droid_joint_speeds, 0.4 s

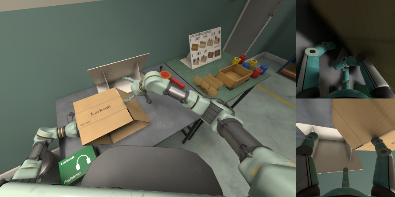R joints 58 9 -68 90 62 -73 -15, 581 130 178, 45 53 -72, -41 84 37, 142, tips 0 -82 146, 60 46 149, -70 41 147. L joints 1 36 9 65 -98 98 -133, 416 349 31, 43 -86 -27, 12 -24 96, 50, tips 0 -21 110, 33 -19 147, -35 -20 148. Torso joints 416. Base. Head 3 50. Camera 101 8 687, 64 3 -77, 5 -100 0

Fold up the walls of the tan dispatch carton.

[0.00, 0.00, 0.00, 0.00, 0.00, 0.00, 0.00, 0.00, 0.000, 0.000, 0.000, 0.000, 0.000, 0.000, 0.000, 0.000, 0.000, 0.00, -0.01, 0.02, 0.00, -0.02, 0.02, -0.01, 0.63, 0.000, -0.004, 0.010, 0.005, -0.012, -0.003, -0.002, -0.008, -0.005, 0.000, 0.000, 0.000, 0.000, 0.00, 0.00]
